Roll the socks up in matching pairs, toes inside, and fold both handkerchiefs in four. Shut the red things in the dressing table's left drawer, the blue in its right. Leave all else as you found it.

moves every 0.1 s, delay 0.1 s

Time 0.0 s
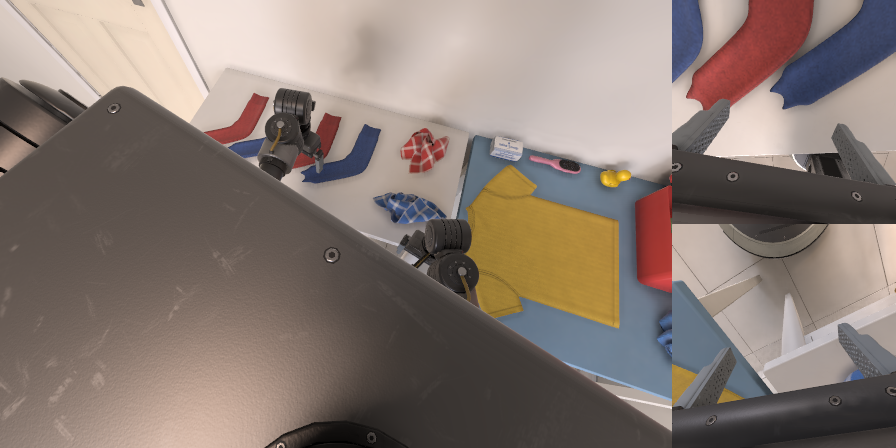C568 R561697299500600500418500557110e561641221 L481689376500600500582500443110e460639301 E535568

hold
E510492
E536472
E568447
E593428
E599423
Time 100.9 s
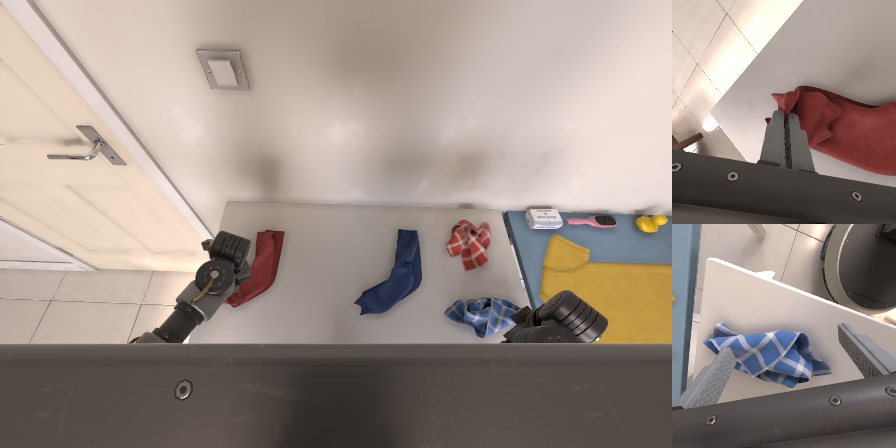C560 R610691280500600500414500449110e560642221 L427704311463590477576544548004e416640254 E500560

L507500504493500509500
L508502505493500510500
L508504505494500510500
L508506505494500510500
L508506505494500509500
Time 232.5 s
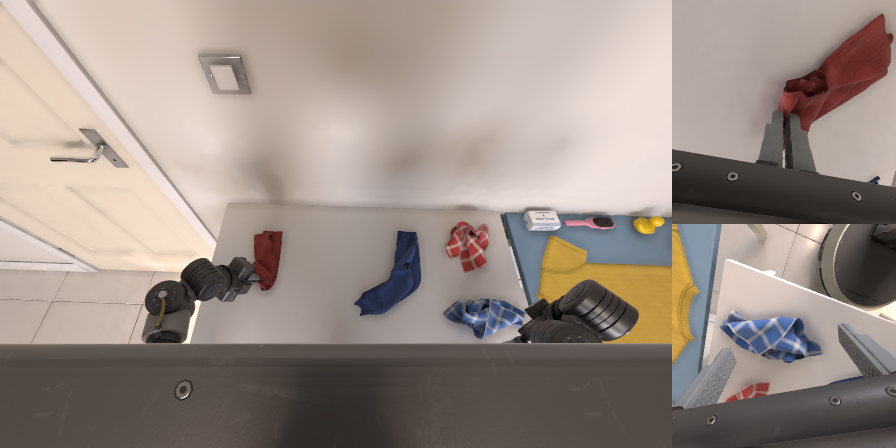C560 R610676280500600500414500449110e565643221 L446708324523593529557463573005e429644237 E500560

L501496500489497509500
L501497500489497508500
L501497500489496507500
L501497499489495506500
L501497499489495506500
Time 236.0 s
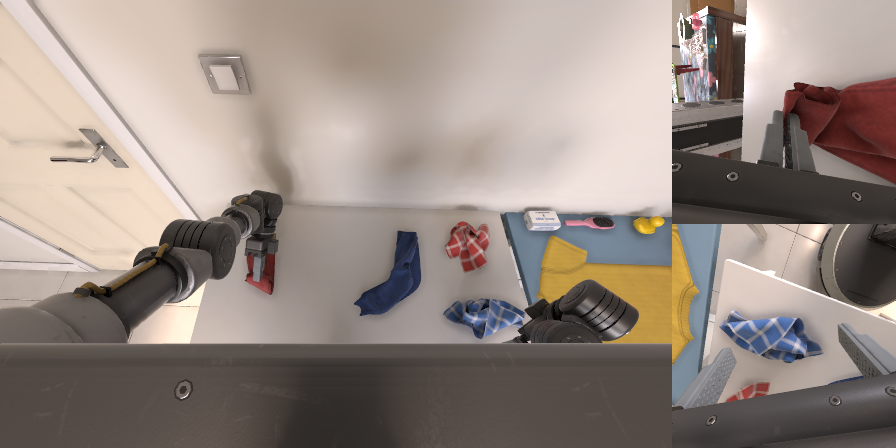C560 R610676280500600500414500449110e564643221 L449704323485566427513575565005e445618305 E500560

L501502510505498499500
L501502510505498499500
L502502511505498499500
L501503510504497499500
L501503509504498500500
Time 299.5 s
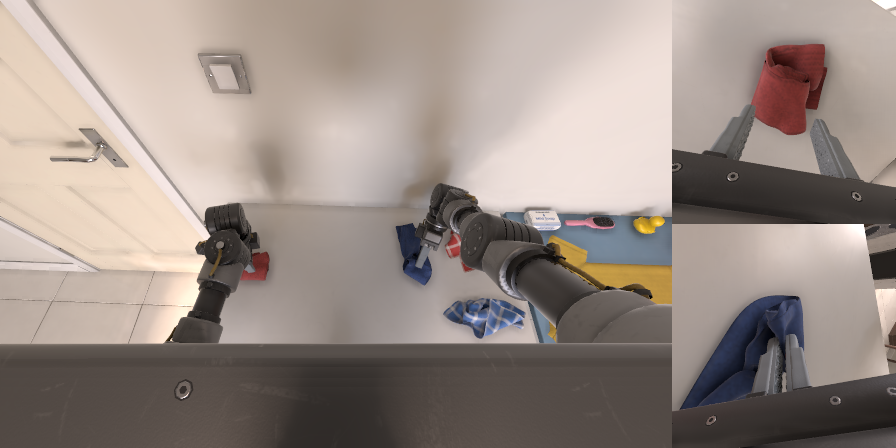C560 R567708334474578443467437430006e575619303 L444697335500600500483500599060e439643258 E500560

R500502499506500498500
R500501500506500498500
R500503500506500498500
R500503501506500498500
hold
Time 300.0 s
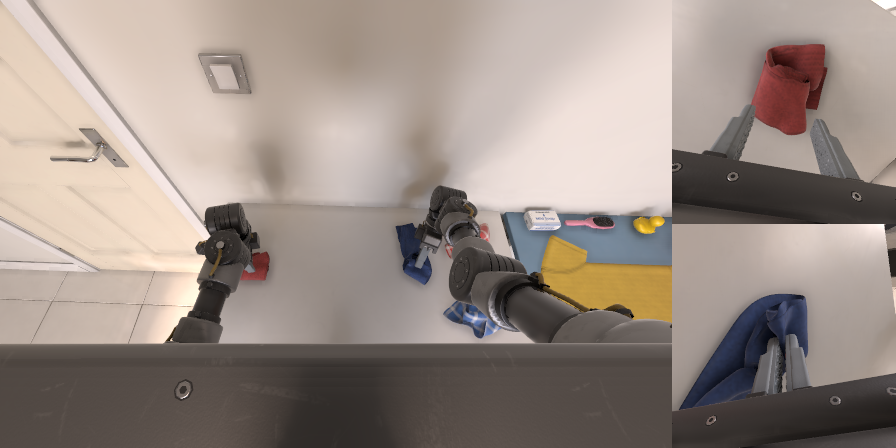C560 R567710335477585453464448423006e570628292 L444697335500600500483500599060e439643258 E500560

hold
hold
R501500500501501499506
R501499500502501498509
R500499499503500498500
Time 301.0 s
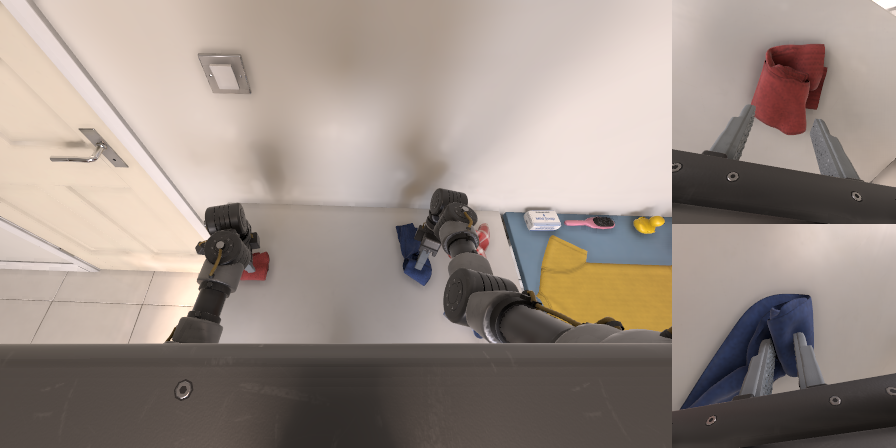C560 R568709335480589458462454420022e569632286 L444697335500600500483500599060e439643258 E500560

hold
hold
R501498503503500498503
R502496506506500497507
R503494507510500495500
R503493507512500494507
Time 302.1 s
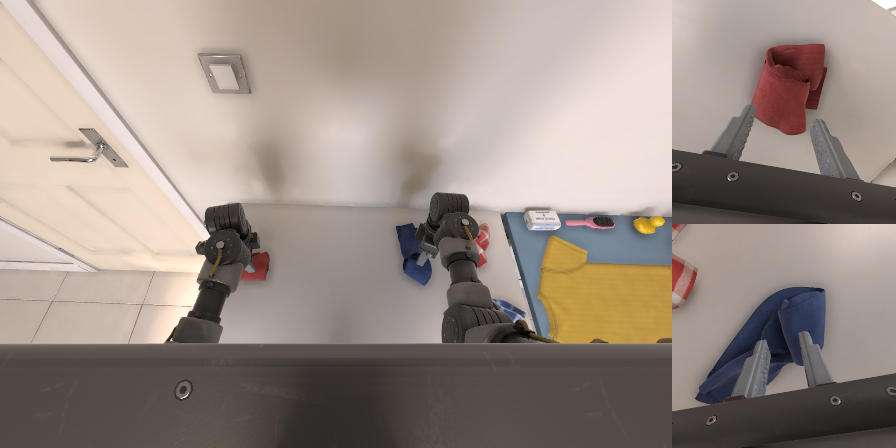C560 R569704338493598484457482412036e567640269 L444697335500600500483500599060e439643258 E500560

R493495486508503496500
R492495481507502496500
R491496479507503497500
R491497481506503498500
R493498485504502498503
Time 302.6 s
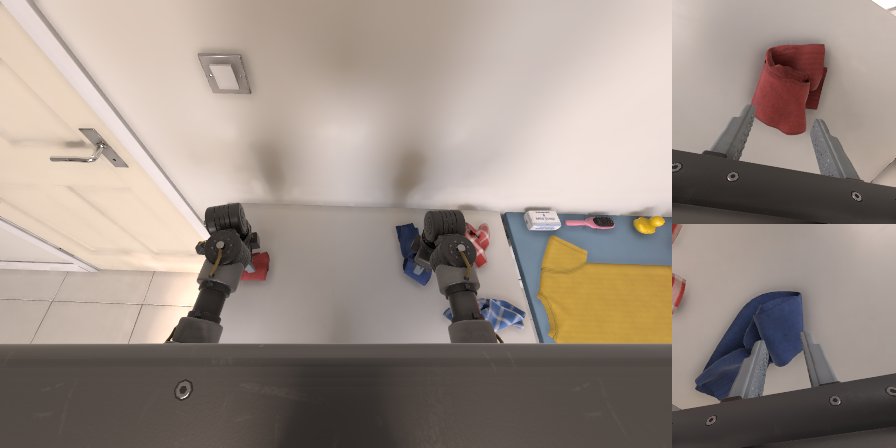C560 R565702329499600498451498413036e568644251 L444697335500600500483500599060e439643258 E500560

R496499492
hold
hold
hold
hold
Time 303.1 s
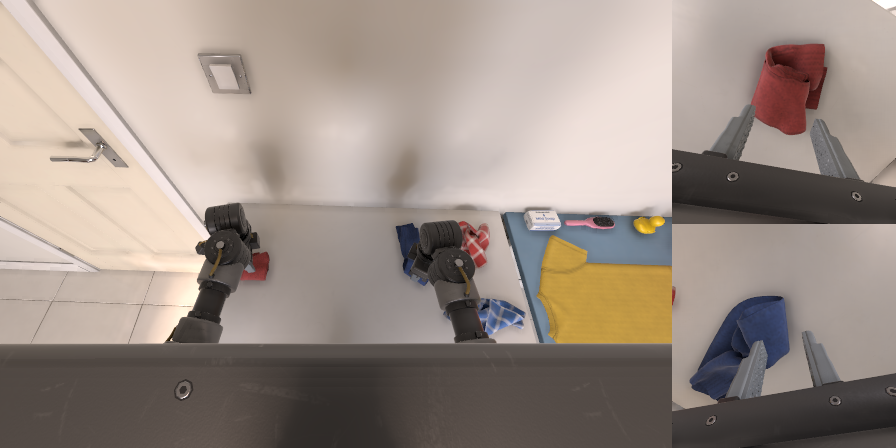C560 R563701326500600500450500414039e569644248 L444697335500600500483500599060e439643258 E500560

R500500500503501499500
R500501500506502497497
R501503500508503495500
R501505500510503493500
R501507500512504493500
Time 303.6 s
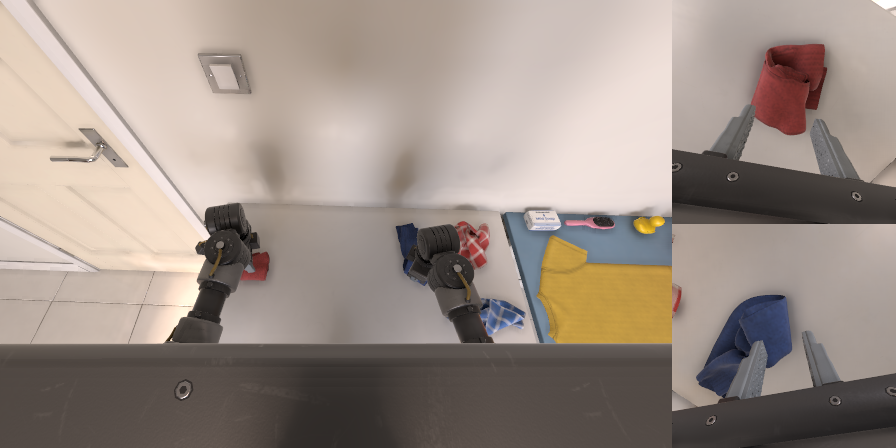C560 R563702326506599509447511416036e578644245 L444697335500600500483500599060e439643258 E500560

R501508501511504494500
R501511501508502496500
R500514501505501498500
R500515499
R499512500
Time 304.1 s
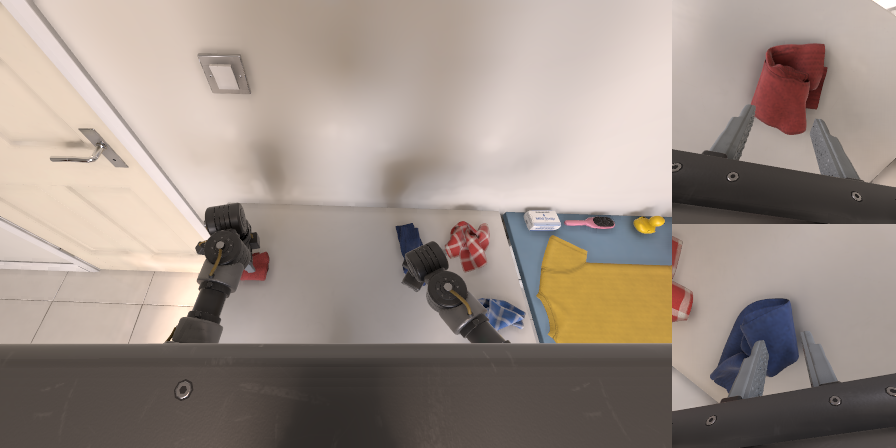C560 R564708327516596523445528421036e590642246 L444697335500600500483500599060e439643258 E500560

hold
R500502500
hold
hold
hold
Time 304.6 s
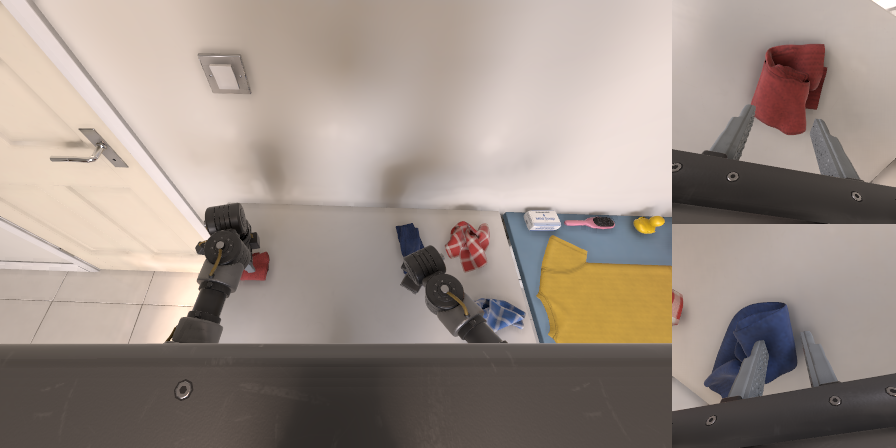C560 R564711327515596523445528421036e589642246 L444697335500600500483500599060e439643258 E500560

R500501500
R500502500
R500503500
R499503500
R499503500
R500503500e503499503
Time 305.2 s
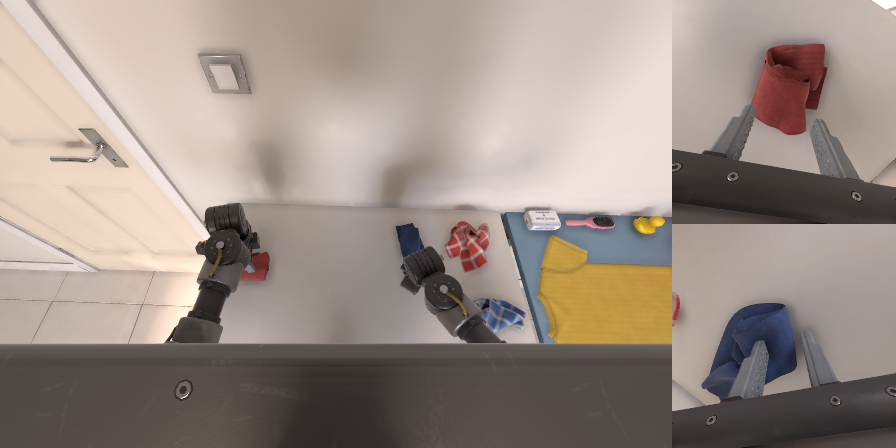C560 R563712327515596523445528421036e589642246 L444697335500600500483500599060e439643258 E500560

R501504500e503499503
R501504500e500499501
R500503500
R500503499
R500500500
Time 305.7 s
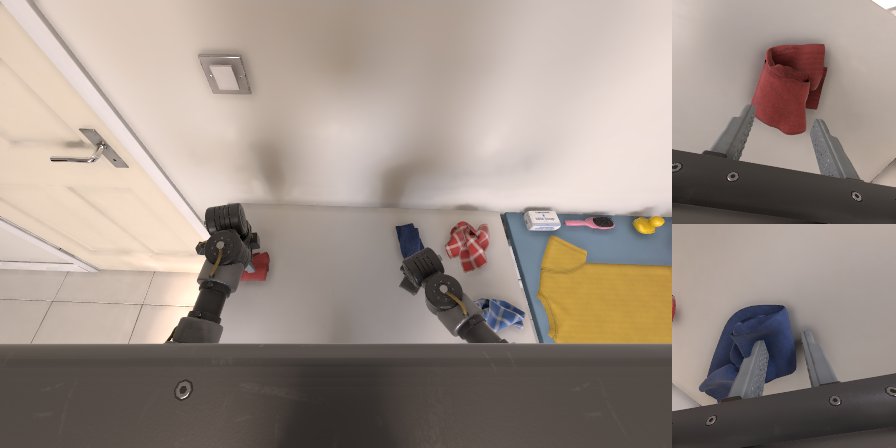C560 R564714327516596523445528421036e590642247 L444697335500600500483500599060e439643258 E500560

hold
hold
hold
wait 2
R501500501501500499495
R502500502502501497490
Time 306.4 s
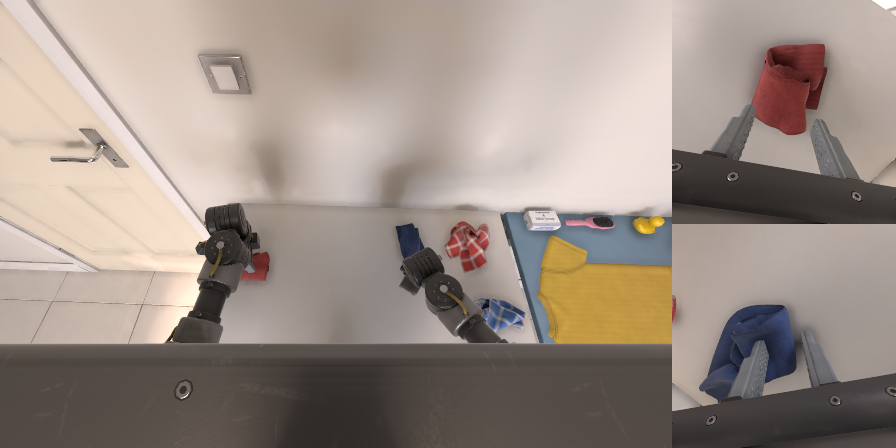C560 R564713327516596524445529422036e590642247 L444697335500600500483500599060e439643258 E500560

R502500502502501497500
R502501502503500498490
R501501502504500497500
R501500502506500496496
R501500502508500494500
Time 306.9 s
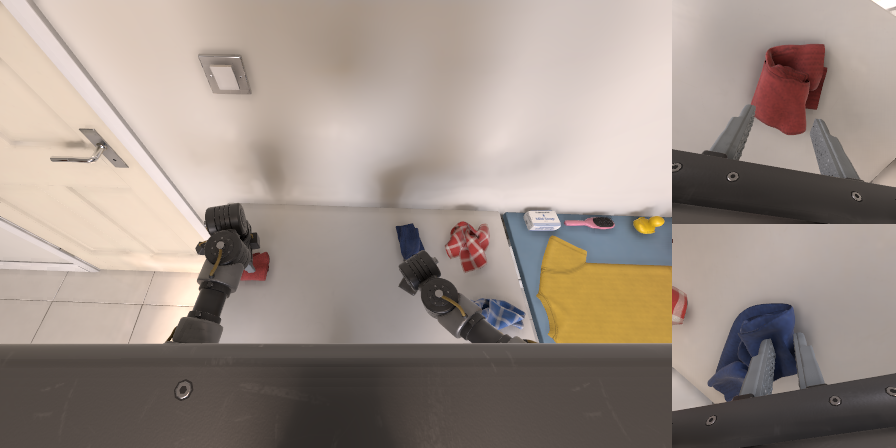C560 R565713328523592532447540425018e596640252 L444697335500600500483500599060e439643258 E500560

R502501502510500493496
R502501502512500492500
R501500502513500491500
R502499501512500491500
R501499501510500493500
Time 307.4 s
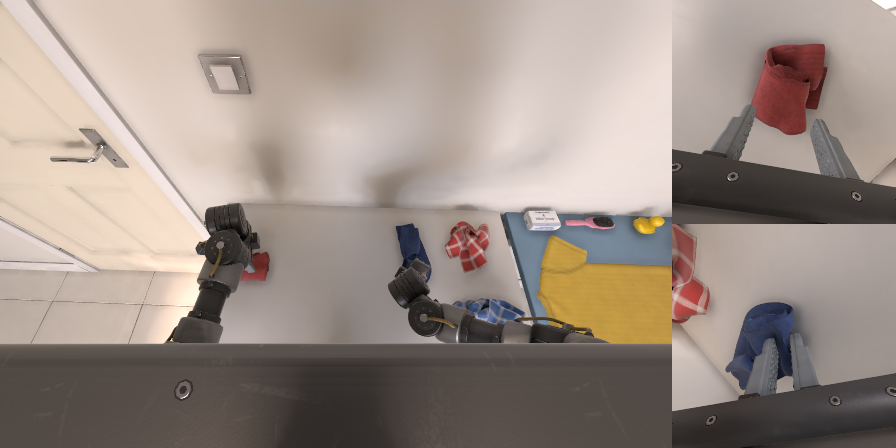C560 R565713329535580549454560435015e600635266 L444697335500600500483500599060e439643258 E500560

R501499501506500496497
R501499500502500498496
R500500500
R500500500500500500494
R500500500500500500494
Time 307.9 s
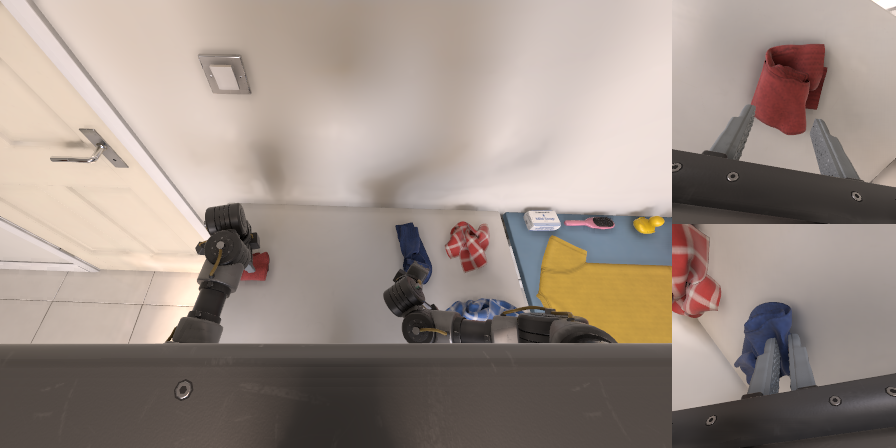C560 R565712329538576553456566438006e598635269 L444697335500600500483500599060e439643258 E500560

hold
hold
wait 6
R500499500497499502500
R500497499494498504500
R500495498492497505500
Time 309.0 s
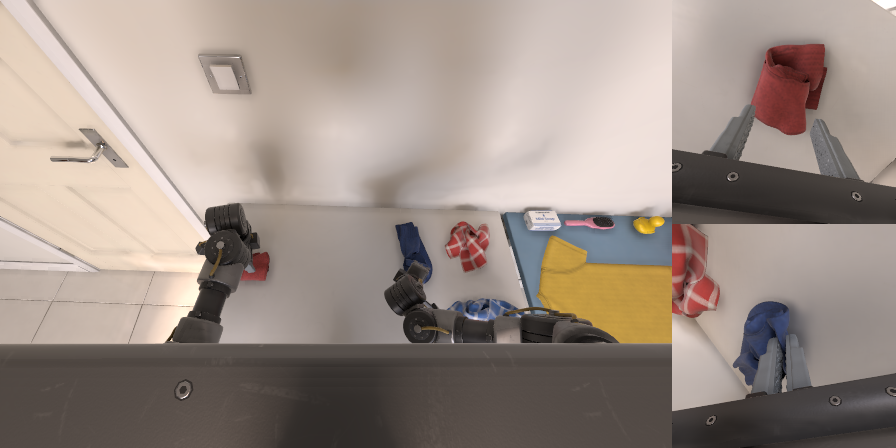C560 R566712329535579550455562435006e600635267 L444697335500600500483500599060e439643258 E500560

R500494498490497507500
R500493498489496508500
R500493498488496508500
R500494498488496507500
R501496498488495507500
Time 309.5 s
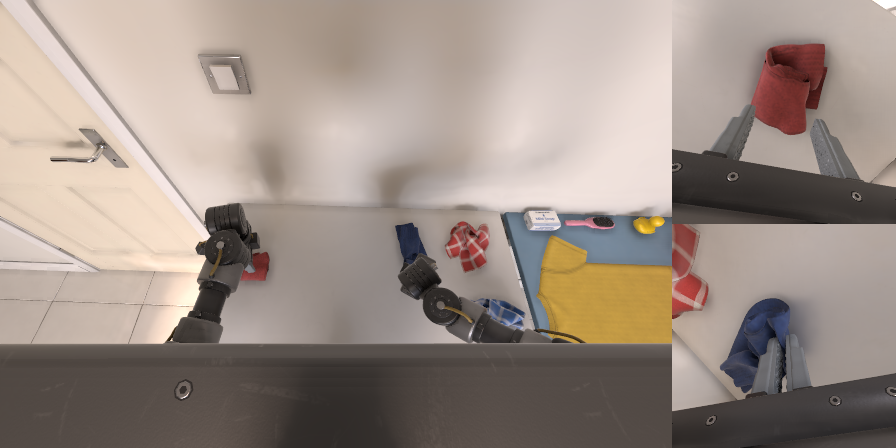C560 R565709328521591535454541421006e602638252 L444697335500600500483500599060e439643258 E500560

R501496497489495506500
R502497496488494505500
R502496497488494505500
R502497496488494505500
R502497496488494504500
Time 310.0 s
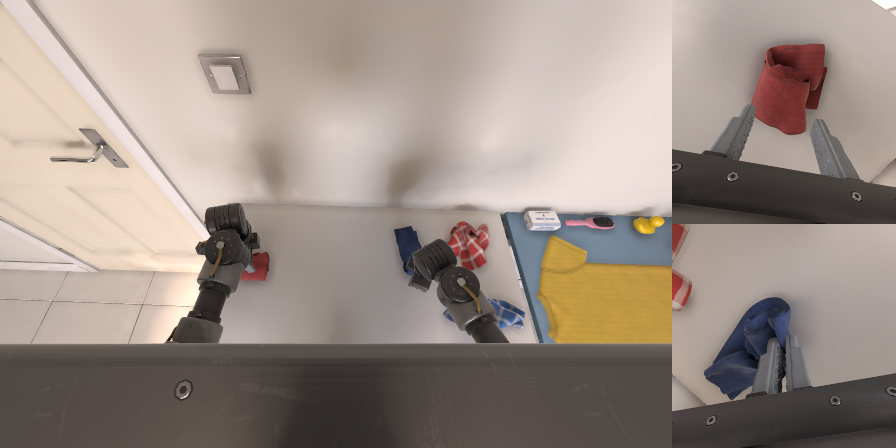C560 R566707326507599513461515409006e583643243 L444697335500600500483500599060e439643258 E500560

R501497495488494504500
R501497495488494504500
R501497495488494505500
R501498496488494505500
R500498495487494504500
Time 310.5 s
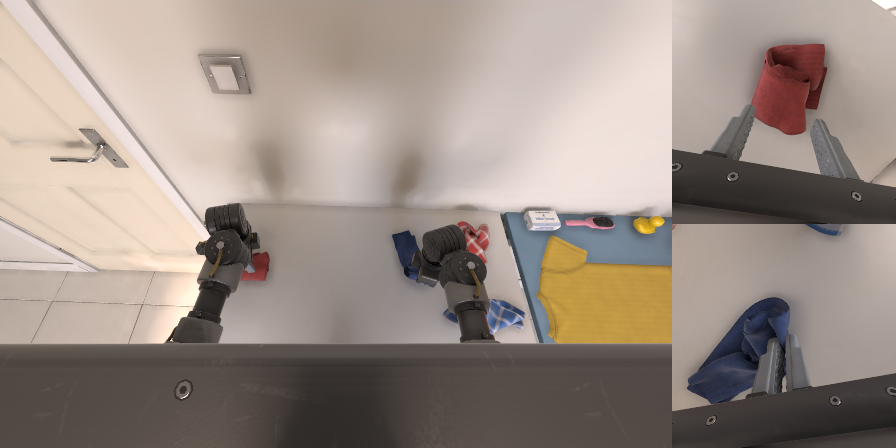C560 R567705323498600492471492405006e567644250 L444697335500600500483500599060e439643258 E500560

R500498496487494503490
R500498496487494503500
R500499496487494503500
R500499495487494502500
R501499495487494501500
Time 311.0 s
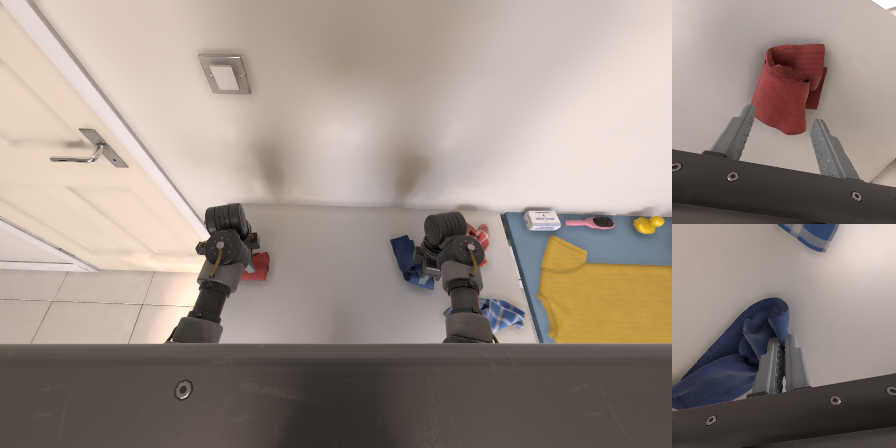C560 R566705320495595468483468407005e564642261 L444697335500600500483500599060e439643258 E500560

R501498496487494501500
R501498496486494501500
R501499496486494502500
R501499496487495502500
R500499497487495501500
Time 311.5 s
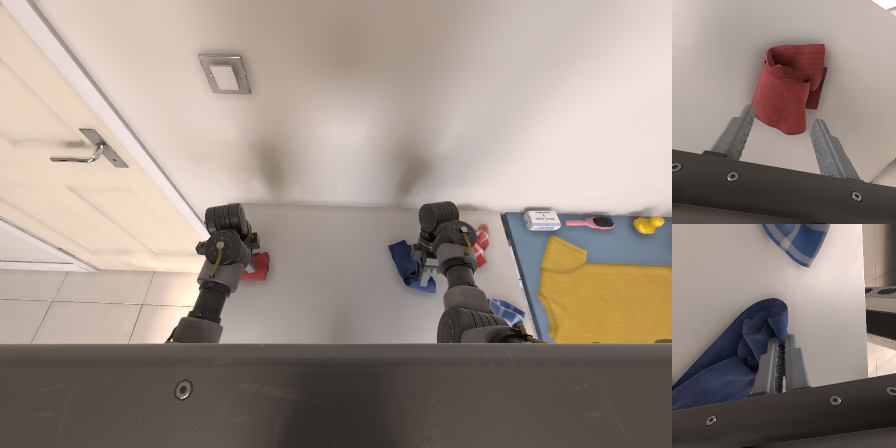C560 R567704318497585448493447415005e565638273 L444697335500600500483500599060e439643258 E500560

R499500497487494501500e508491521
R500501497488494502500
R502501498490496501500
R501500499493497501500
R500500499496498500500
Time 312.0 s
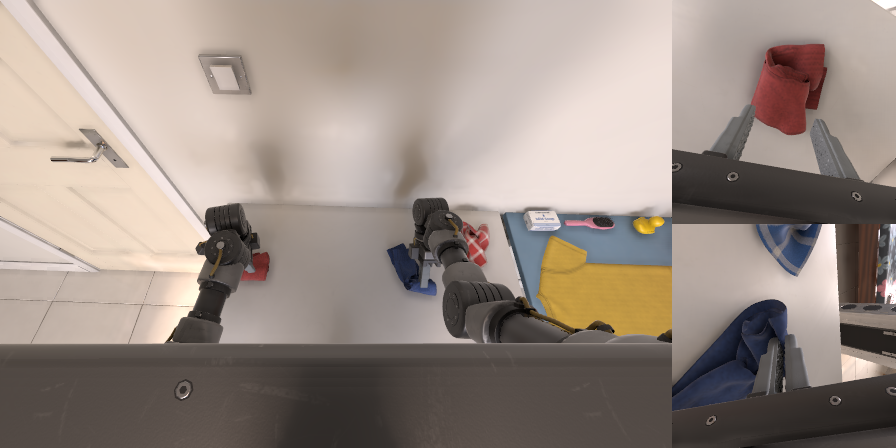C560 R567705317501572431501431428005e568633284 L444697335500600500483500599060e439643258 E500560

R500500499
R500499500
hold
hold
hold
R499500501500498501500
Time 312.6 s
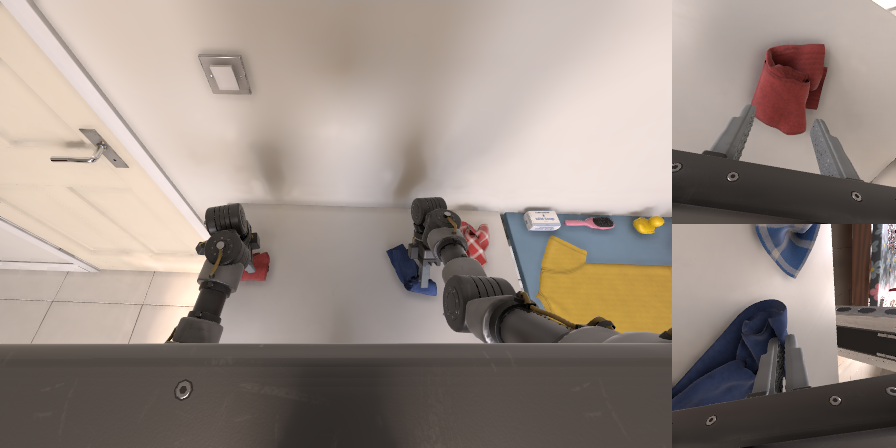C560 R567705317501572431501431428005e568632285 L444697335500600500483500599060e439643258 E500560

R498499503500495501500
R497499507501492500500
R496500509501490500500
R496501510502490500500
R496502512503490501500
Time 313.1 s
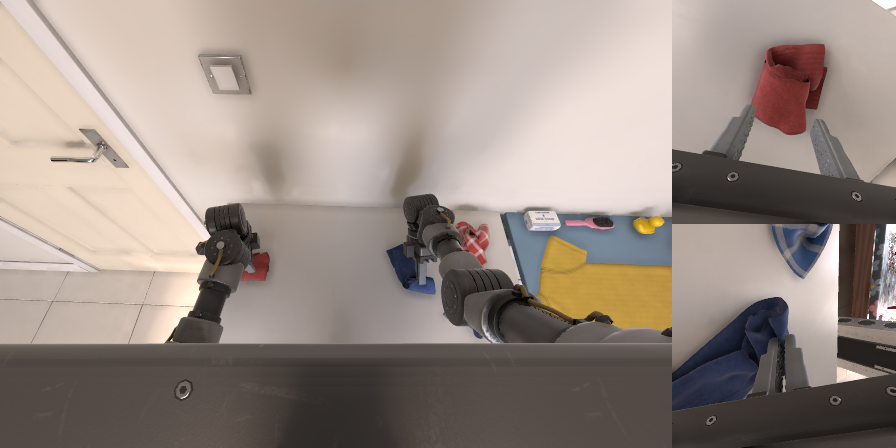C560 R565705321512574433513432428005e567630289 L444697335500600500483500599060e439643258 E500560

R495502512504490501500
R495502512504491501500
R496501510504493501500
R497501508503495501500
hold
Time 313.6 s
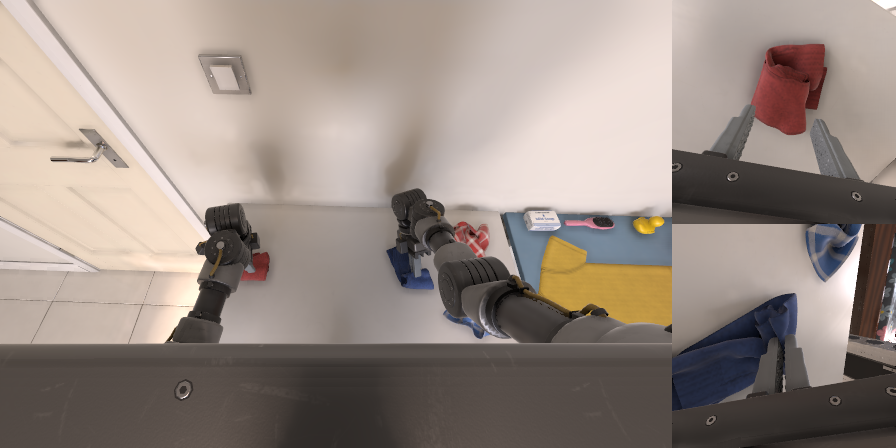C560 R564706326519577439523437426005e566628292 L444697335500600500483500599060e439643258 E500560

hold
hold
R499502501500499500500
R498503503501498501500
R497504506502498501500
R497505507502498501500
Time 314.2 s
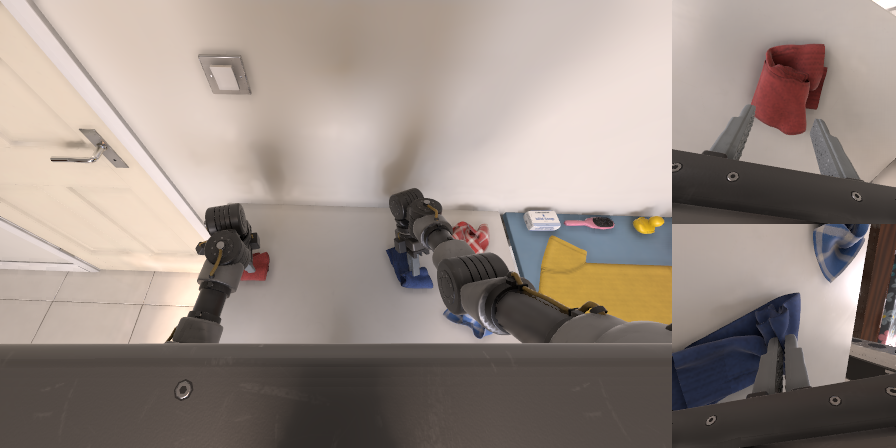C560 R563707328520578441525438426005e565627294 L444697335500600500483500599060e439643258 E500560

R496505508502498501500
R496504509
R496503509502499500500
R496503510503499501500
R497503508503500501500
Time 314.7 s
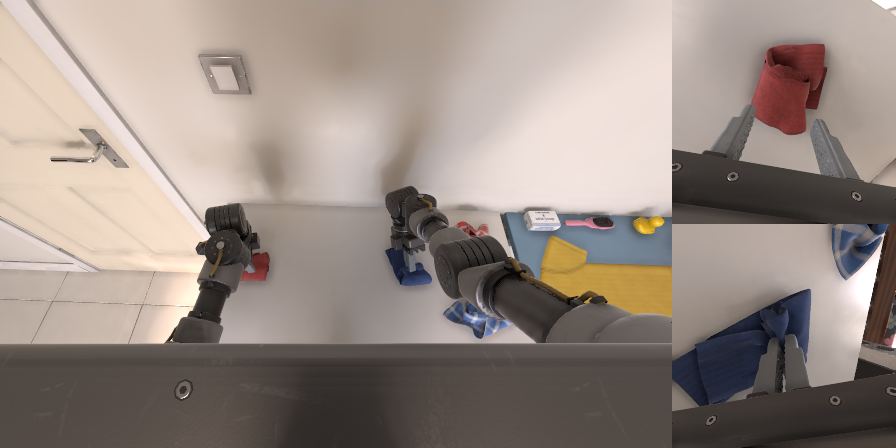C560 R561709332520581444528441424005e563621300 L444697335500600500483500599060e439643258 E500560

R498502506503500501500
hold
R499501500
hold
hold
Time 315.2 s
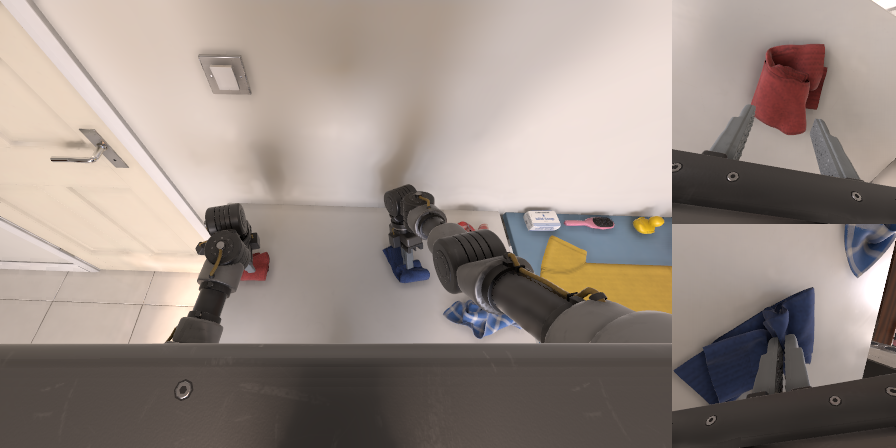C560 R560710334520582446528443423005e563621301 L444697335500600500483500599060e439643258 E500560

R500497498499500500500
R501493495498501500500
R503492491497502499500
R504492487495502498500
R504494484494501498500
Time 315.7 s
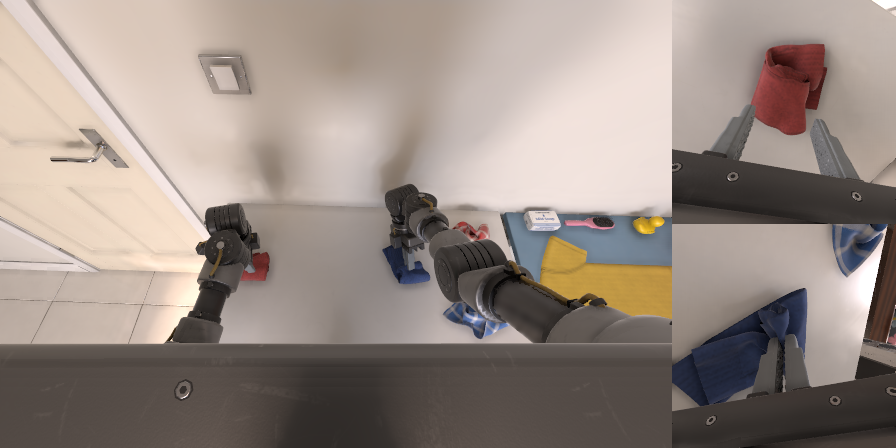C560 R561706330520579442525438426005e564625297 L444697335500600500483500599060e439643258 E500560

R503496483494501498500
R503498480493501498500
R503498480493501498500
R503499479493501498500
R503499480493501498500
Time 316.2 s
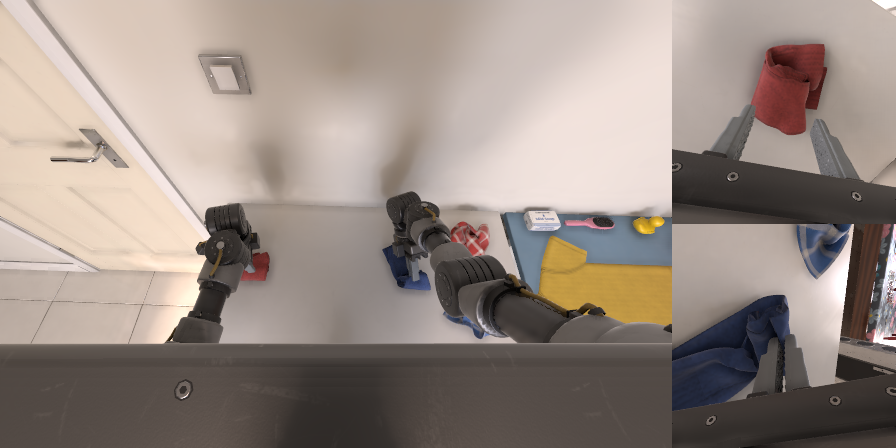C560 R562705319521570432522429433005e564629291 L444697335500600500483500599060e439643258 E500560

R503500479493501497500
R503500480493501497500e501500500
R502502484494500498500e502494510
R500503491495500499500
R498505499496501500500
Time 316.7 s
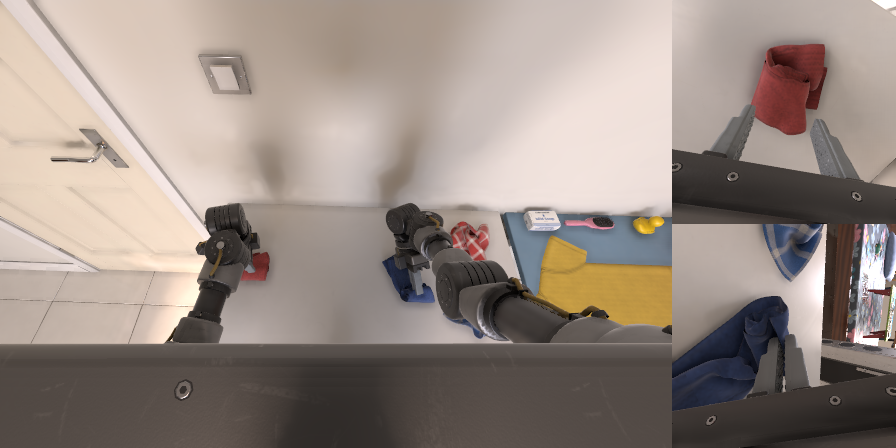C560 R563706312523563425519422440005e565628293 L444697335500600500483500599060e439643258 E500560

R498507504
R500504505
R501502502501500499500
hold
R500500500
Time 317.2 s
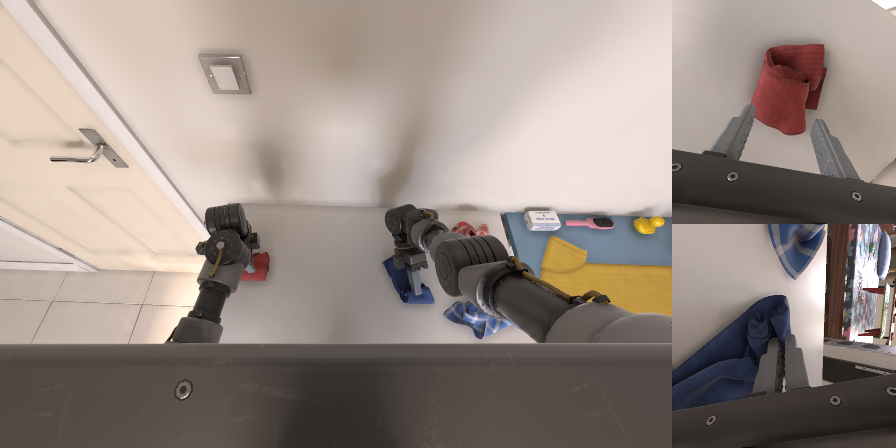C560 R563708313523561424518421441005e564622299 L444697335500600500483500599060e439643258 E500560

hold
hold
hold
hold
hold
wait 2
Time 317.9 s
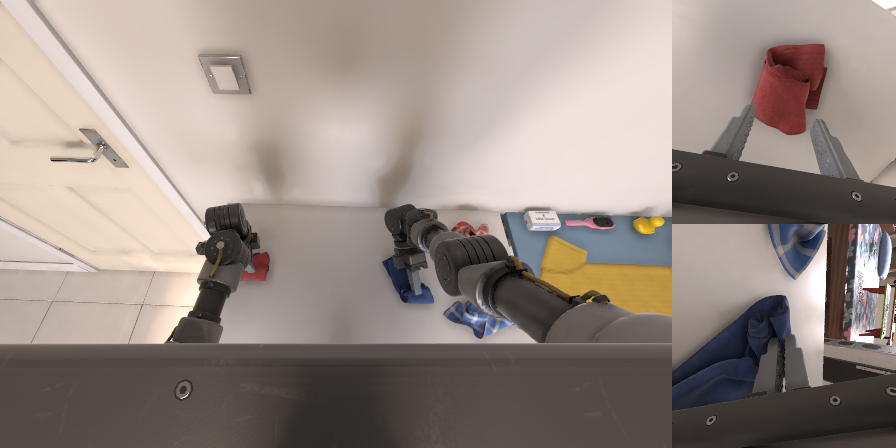C560 R563708313523561424518421441005e564622300 L444697335500600500483500599060e439643258 E500560

hold
R500498501500499501500
R499497502501499501500
R498496504501499500500
R497496505501498500500
R496498507502498501500
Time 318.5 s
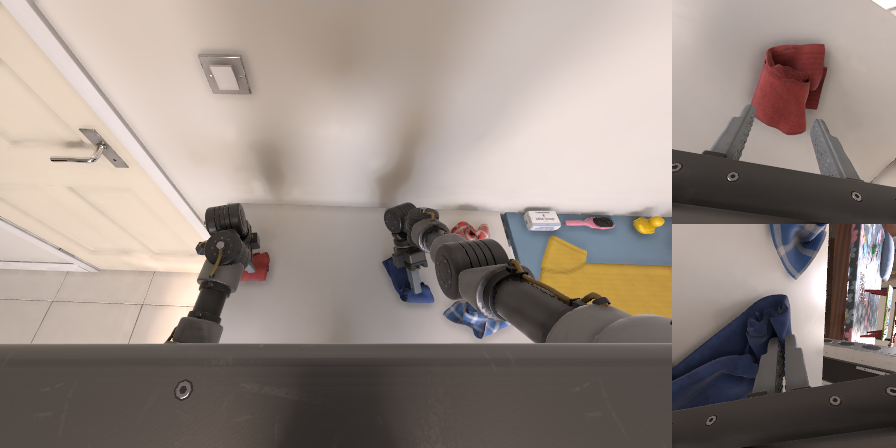C560 R562706315524563426519422440005e563623299 L444697335500600500483500599060e439643258 E500560

R496500508503499501500
R496501509503499501500
R497502508502499501500
R497503506502499501500
R498504504
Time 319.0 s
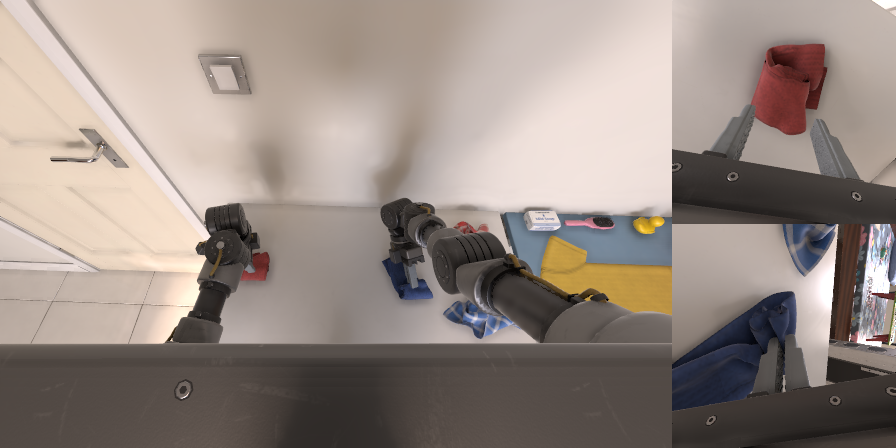C560 R561707318524566429522425438005e562620302 L444697335500600500483500599060e439643258 E500560

hold
hold
hold
hold
hold
R500500500501501500510
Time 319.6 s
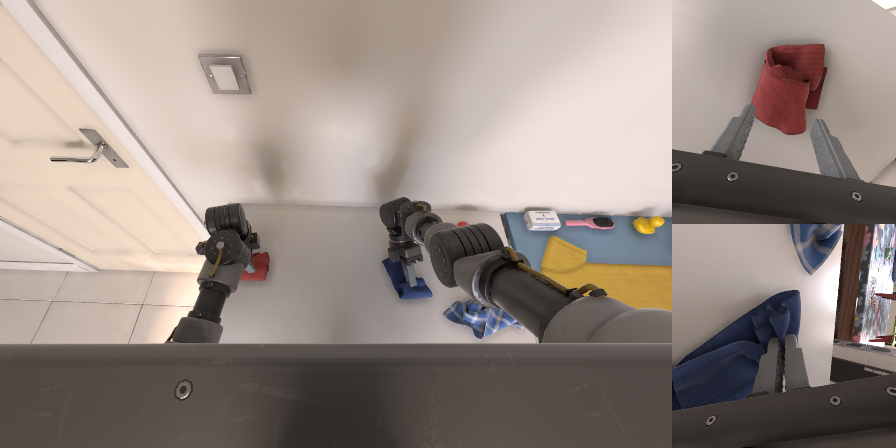C560 R560708319524567430522426437005e561619303 L444697335500600500483500599060e439643258 E500560

R500500500501501500508
R500500500
R499500502501500500500
R498501504502500501500
R498501505503500501500
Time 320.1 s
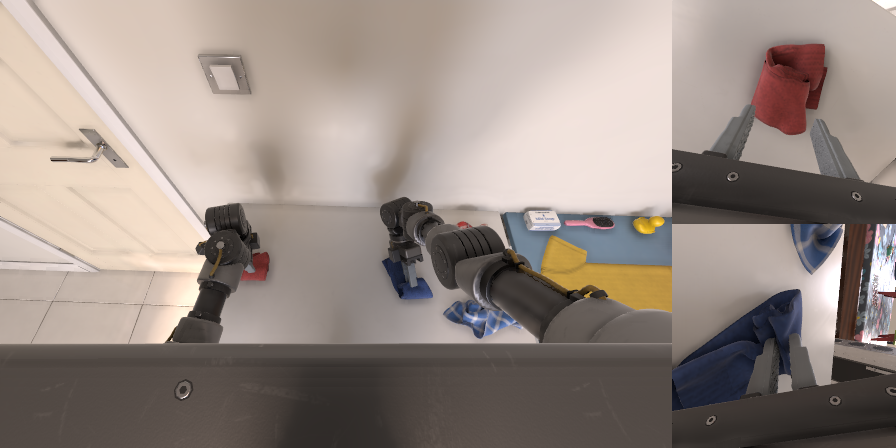C560 R560708320524568431522427435013e562620302 L444697335500600500483500599060e439643258 E500560

R498501506503500501500
R498501506503500501500
R498501506503500501500
R498501504503500501500
hold
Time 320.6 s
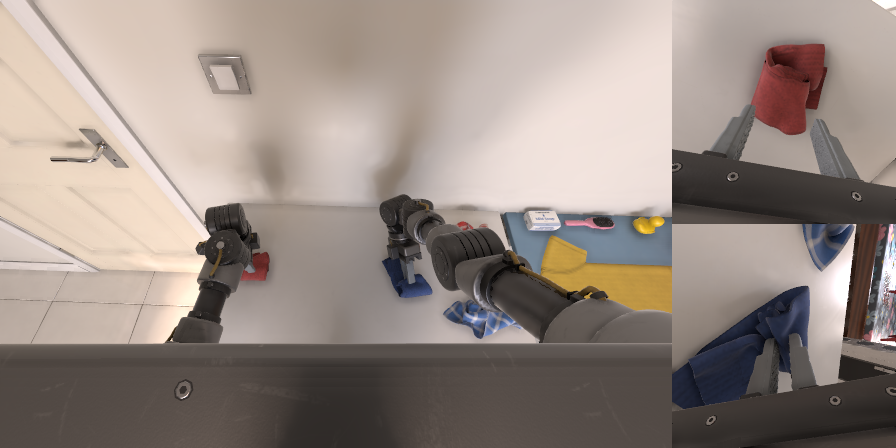C560 R559708323522572434523431432013e562621301 L444697335500600500483500599060e439643258 E500560

hold
R500500500
hold
hold
hold
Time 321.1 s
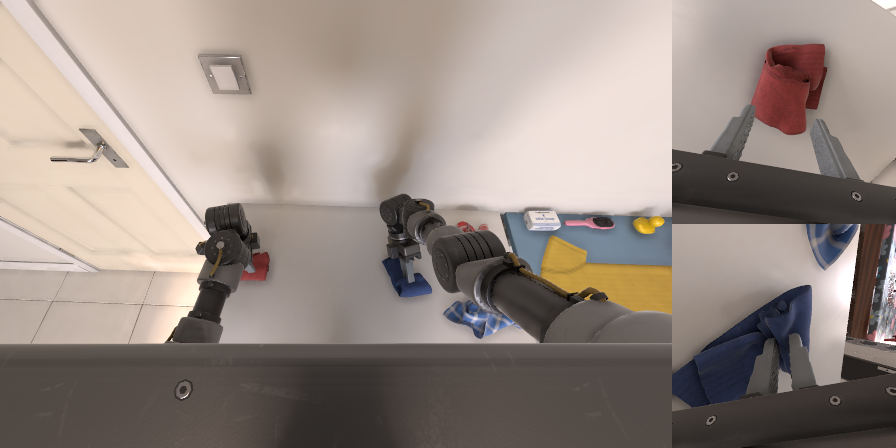C560 R559708323522573435523431431013e562621301 L444697335500600500483500599060e439643258 E500560

R500501499500500500494
R500501499500500500494
R500501499500500500495
hold
R500500500
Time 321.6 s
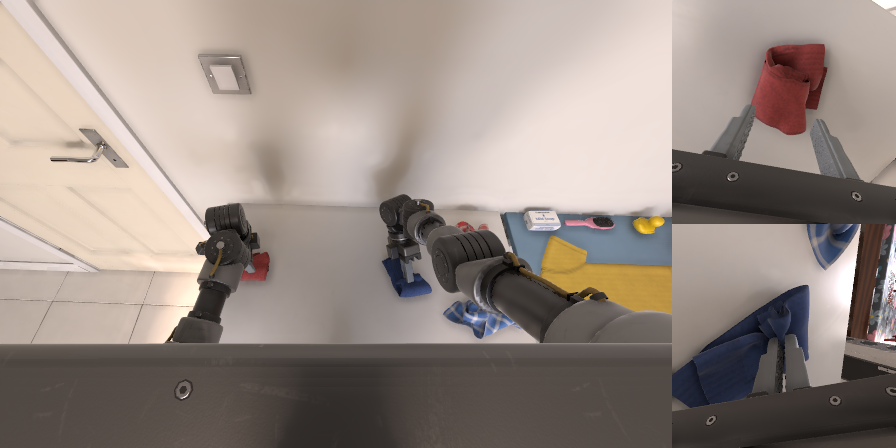C560 R559709323522573435523431431005e562621301 L444697335500600500483500599060e439643258 E500560

hold
R500500500500500500490
hold
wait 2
R498499498502500502500
R500497496505501503500e509521475
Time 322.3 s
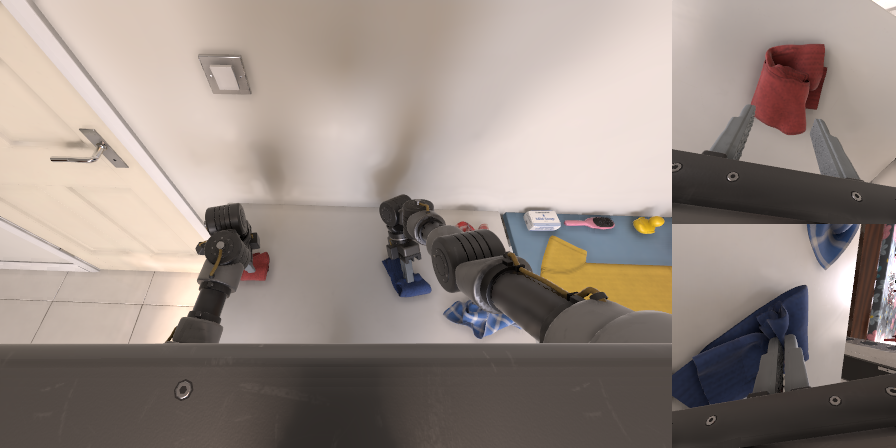C560 R559709323522573435523432431004e563622299 L444697335500600500483500599060e439643258 E500560

R504497493509502503500
R506496491512503503500
R506497489513504504500
R505498489513504504500
R504500490512503503500
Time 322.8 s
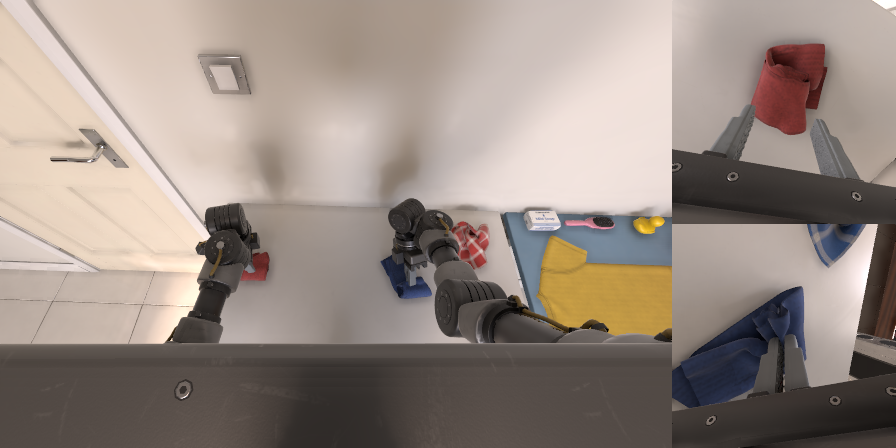C560 R560707319514586450524448418004e563636277 L444697335500600500483500599060e439643258 E500560

R504501491512504502500
R504501491513504503500
R504501490513504503500
R503501490513504503500
R503501491513505503500
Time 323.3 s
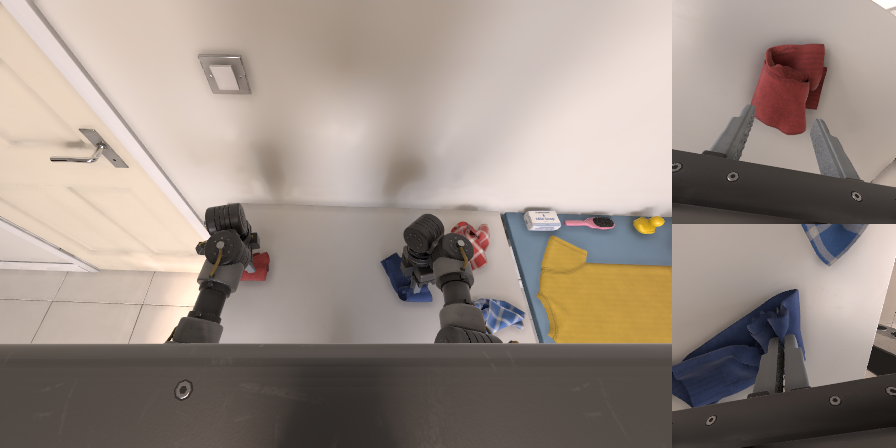C560 R562707314507595471520470407004e562642258 L444697335500600500483500599060e439643258 E500560

R503501492513505503500
R503501492513504503500
R503502493513503502500
R503503493514504501500
R503503493514504502500
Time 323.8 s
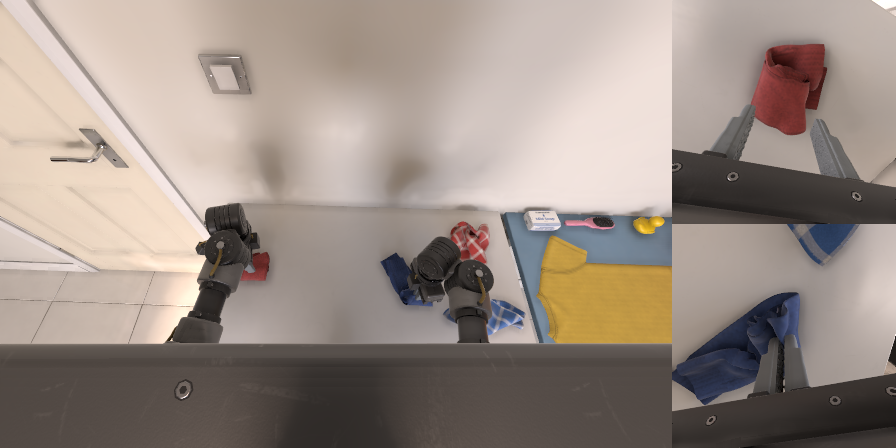C560 R564708310501600494513494401004e569644241 L444697335500600500483500599060e439643258 E500560

R503504493514504502500
R503505494513503502500
R502506493513503502500
R501506494511503502500
R502504495508502502500
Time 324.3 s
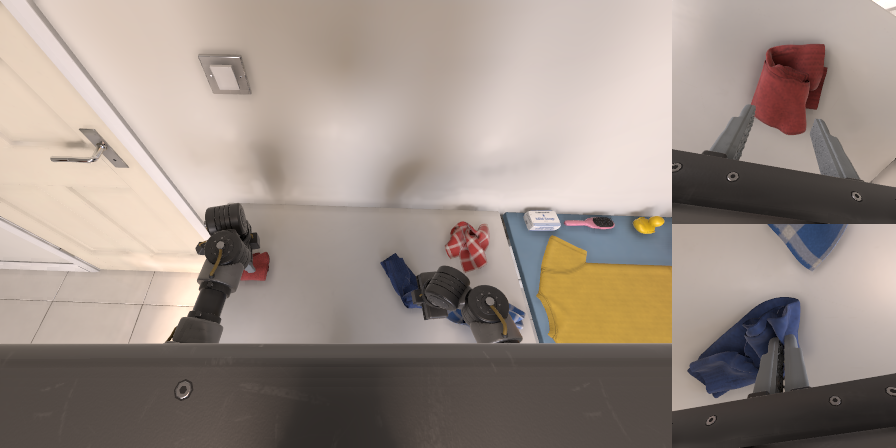C560 R564710306499598520506520402004e597640229 L444697335500600500483500599060e439643258 E500560

R501502498505501501500
R500501499
hold
hold
hold
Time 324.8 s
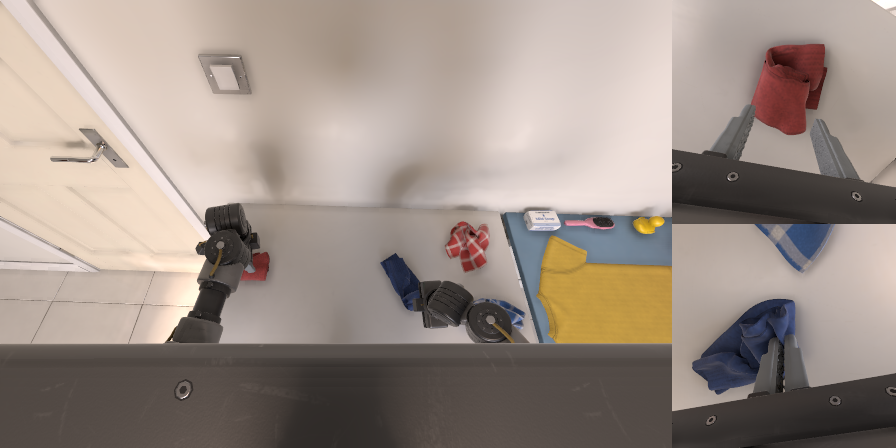C560 R565711305498597524505524403004e602638228 L444697335500600500483500599060e439643258 E500560

hold
R501500500500500500510
R500500500500500500513
R500500499
R500500499500501500510
hold
